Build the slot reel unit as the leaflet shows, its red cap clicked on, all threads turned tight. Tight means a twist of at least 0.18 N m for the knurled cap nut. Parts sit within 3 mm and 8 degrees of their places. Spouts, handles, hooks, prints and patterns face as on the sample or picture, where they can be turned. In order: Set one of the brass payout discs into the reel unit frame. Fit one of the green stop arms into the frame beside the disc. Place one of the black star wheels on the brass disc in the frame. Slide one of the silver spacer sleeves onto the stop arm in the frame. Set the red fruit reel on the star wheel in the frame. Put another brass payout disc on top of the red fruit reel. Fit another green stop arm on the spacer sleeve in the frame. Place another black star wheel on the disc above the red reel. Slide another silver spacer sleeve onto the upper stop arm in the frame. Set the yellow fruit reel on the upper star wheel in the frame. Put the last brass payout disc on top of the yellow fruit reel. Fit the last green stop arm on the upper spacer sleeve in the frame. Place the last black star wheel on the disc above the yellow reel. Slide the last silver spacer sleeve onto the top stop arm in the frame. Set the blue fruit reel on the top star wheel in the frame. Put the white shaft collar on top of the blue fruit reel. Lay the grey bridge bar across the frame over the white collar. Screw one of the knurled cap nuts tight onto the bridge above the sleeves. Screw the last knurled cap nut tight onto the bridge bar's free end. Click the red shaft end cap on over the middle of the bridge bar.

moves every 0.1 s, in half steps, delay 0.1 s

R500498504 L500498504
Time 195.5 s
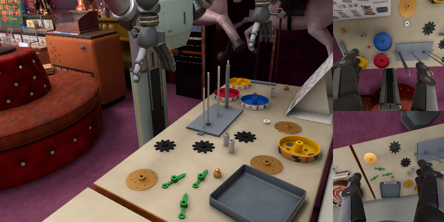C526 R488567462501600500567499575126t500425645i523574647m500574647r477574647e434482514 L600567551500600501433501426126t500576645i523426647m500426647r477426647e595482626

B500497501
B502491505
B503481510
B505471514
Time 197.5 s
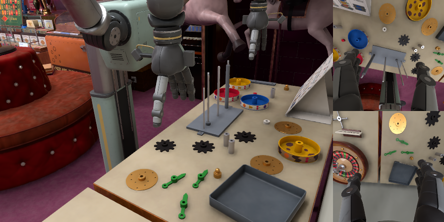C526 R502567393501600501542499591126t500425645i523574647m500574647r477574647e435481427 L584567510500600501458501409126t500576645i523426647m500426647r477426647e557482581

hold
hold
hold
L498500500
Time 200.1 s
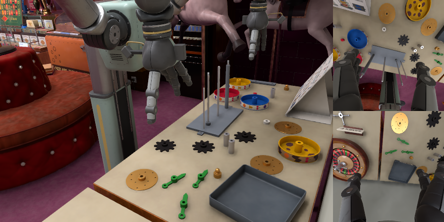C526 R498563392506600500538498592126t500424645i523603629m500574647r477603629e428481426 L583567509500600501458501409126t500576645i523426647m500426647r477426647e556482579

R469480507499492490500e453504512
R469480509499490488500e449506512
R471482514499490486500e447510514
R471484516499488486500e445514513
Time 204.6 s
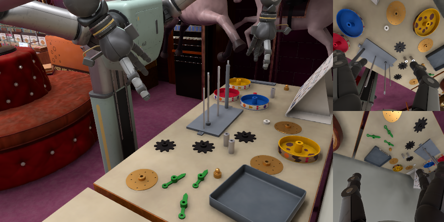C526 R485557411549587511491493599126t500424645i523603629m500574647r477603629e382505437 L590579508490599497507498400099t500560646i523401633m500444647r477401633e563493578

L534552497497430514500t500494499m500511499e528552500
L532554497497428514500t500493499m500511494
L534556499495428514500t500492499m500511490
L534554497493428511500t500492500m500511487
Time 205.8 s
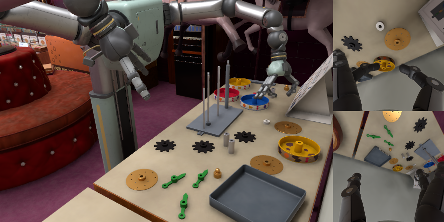C526 R485557411549587511491493599126t500424645i523603629m500574647r477603629e382506437 L613616503506592460599501517038t500531629i523401633m500475631r477401633e578533597

L528556496484430501500t500498502i500498499m500512495r500498499
L526554496486436501500t500497500i500498498m500499500r500498498
L520552498490448499500i500496496m500497501r500496496
L512548499494468500500i500497497r500497497
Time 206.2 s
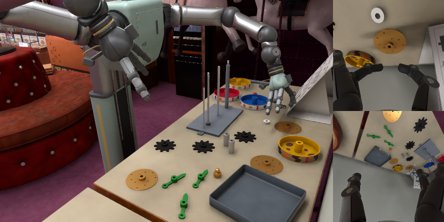C526 R485557411549587511491493599126t500424645i523603629m500574647r477603629e382506437 L620628501526587459578506562031t500529630i523400632m500480629r477400632e578545600

L504542500496486500500
L500530502
L500518504
hold
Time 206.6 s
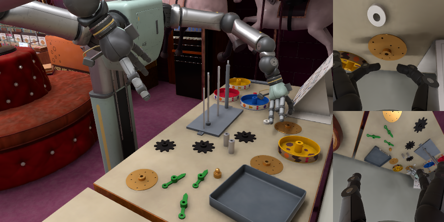C526 R485557411549587511491493599126t500424645i523603629m500574647r477603629e382506437 L621637501530586460571507570033t500526629i523398629m500476630r477398629e577552598

L498500502
hold
L498498502
hold
hold
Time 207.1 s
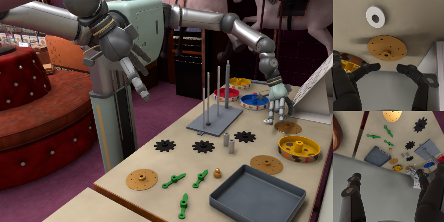C526 R485557411549587511491493599126t500424645i523603629m500574647r477603629e382506437 L621637501530586460572507569033t500526629i523398629m500476630r477398629e577552598

hold
hold
L500496504
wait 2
L498498504
hold
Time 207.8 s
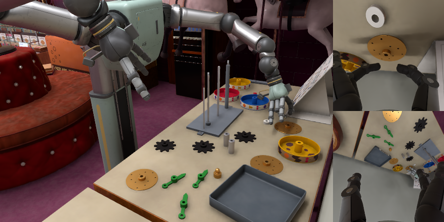C526 R485557411549587511491493599126t500424645i523603629m500574647r477603629e382506437 L621637501530586460572507569033t500526629i523398629m500476630r477398629e577552599

L500500502
L500510494
L499522488
L497534484
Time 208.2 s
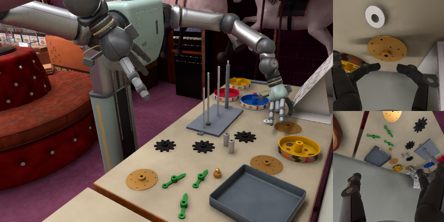C526 R485557411549587511491493599126t500424645i523603629m500574647r477603629e382506437 L621639500530586460572507569033t500526629i523398629m500476630r477398629e577553598

L497538486500498498500
L499534492
L498526498e497508484
L500512502e499502492
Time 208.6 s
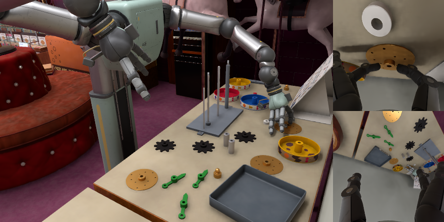C526 R485557411549587511491493599126t500424645i523603629m500574647r477603629e382506437 L621647497531586460571506570033t500526629i523398629m500475630r477398629e576557593

hold
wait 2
Lt500501501
hold
Lt500502502
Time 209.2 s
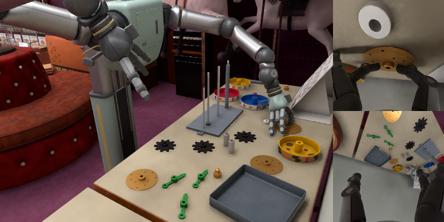C526 R485557411549587511491493599126t500424645i523603629m500574647r477603629e382506437 L621647497532586460571506570032t500526628i523398629m500475630r477398629e576557593

hold
Lt500500501m500501500
Lt500496501m500505500
hold
Lt500496501m500505500
Lm500499500
Lt500498501
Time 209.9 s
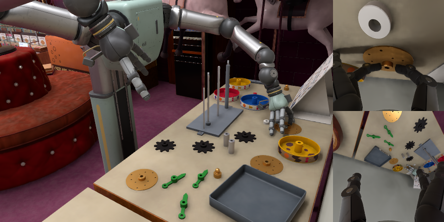C526 R485557411549587511491493599126t500424645i523603629m500574647r477603629e382506437 L621647497532586460571506570026t500523628i523398629m500478631r477398629e576557593

Lt500498501
Lt500497500m500501499
Lm500501500
Lt500497501m500501500
Lt500498501
Lt500498501
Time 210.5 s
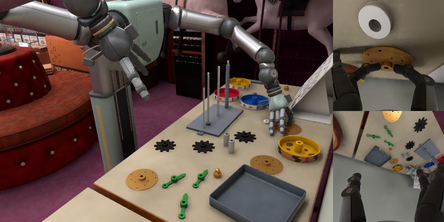C526 R485557411549587511491493599126t500424645i523603629m500574647r477603629e382506437 L621647497532586460571506570024t500519628i523398629m500477631r477398629e576557593

Lt500498500
hold
Lt500498500
hold
Lt500501501
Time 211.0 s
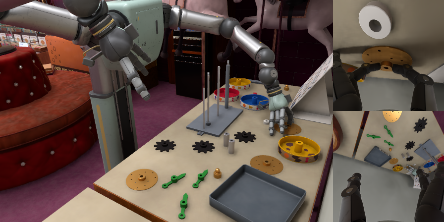C526 R485557411549587511491493599126t500424645i523603629m500574647r477603629e382506437 L621647497532586460571506570022t500516628i523398629m500476631r477398629e576557593

Lt500498498i500502502m500511495r500502502
Lt500491494i500505504m500522488r500505504
Lt500485490i500506505m500529481r500506505
Li500506505m500526484r500506505
Lt500484490i500506505m500527483r500506505
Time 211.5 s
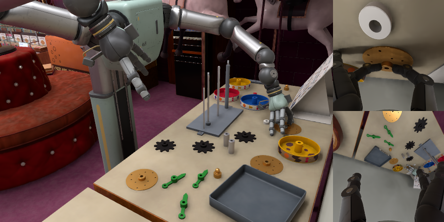C526 R485557411549587511491493599126t500424645i523603629m500574647r477603629e382506437 L621647497531586460571506570019t500516628i523400631m500479630r477401632e576557593

Li500506505r500507505
Li500506505r500507505
Li500506505r500507504
L500500504r500507504
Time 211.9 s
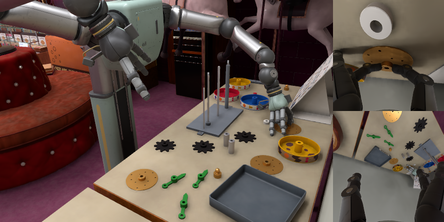C526 R485557411549587511491493599126t500424645i523603629m500574647r477603629e382506437 L621647497531586460571507570019t500516628i523401632m500479630r477409638e576557593

L500490504i500506505r500507504
L500474504r500507504
L492452505500496500500i500507505m500527483r500506503
L479434506500492500500t500485490i500507505m500524485r500505502
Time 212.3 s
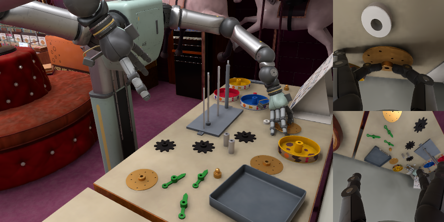C526 R486557411549587511491493599126t500424645i523603629m500574647r477603629e382506437 L621645497531586460571507570019t500516628i523405636m500480630r477417643e576556593

L461422515500484500500t500484489i500505503m500527483
L442416521500474500500i500504502r500502501
L434416525500470500500e505460508
L430414524500468500500i500504502e504458494
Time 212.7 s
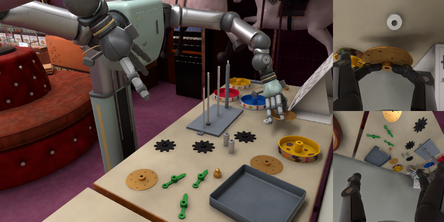C526 R485557411549587511491493599126t500424645i523603629m500574647r477603629e382506437 L613630500536586464562507578019t500516628i523412641m500480630r477422645e577550598

L430416526500468502500i500506503e503452484
L428414524500468502500e505428468
L430414526502468502500i500505502e496398455
L430412524502468502500i500504502e486380449
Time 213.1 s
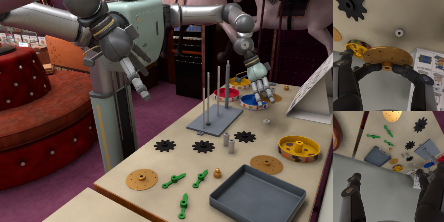C526 R486557411549587511491493599126t500424645i523603629m500574647r477603629e382506437 L598612505543586473542507591019t500516628i523418643m500480630r477422645e578538596

L427416528502466502500e474374448
L430416526502466502500e464374453
L429414528502466502500e449368458
L429418530502468502500e437374465
